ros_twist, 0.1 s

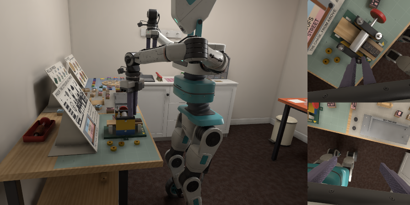R 262 -216 1196, 0 0 -100, 0 -100 0, 128. L 466 204 965, 0 0 -100, -76 -65 0, 16. Base. Camera 655 1122 1327, -29 -91 -31, -96 29 5

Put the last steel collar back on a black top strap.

right_twist: {linear: {x: 0.000, y: 0.000, z: 0.000}, angular: {x: 0.00, y: 0.00, z: 0.00}}
right_gripper: {position: 0.128}
left_twist: {linear: {x: 0.000, y: 0.002, z: -0.004}, angular: {x: 0.00, y: 0.00, z: 0.00}}
left_gripper: {position: 0.000}
cmd_vel: {linear: {x: 0.000, y: 0.000}, angular: {z: 0.00}}
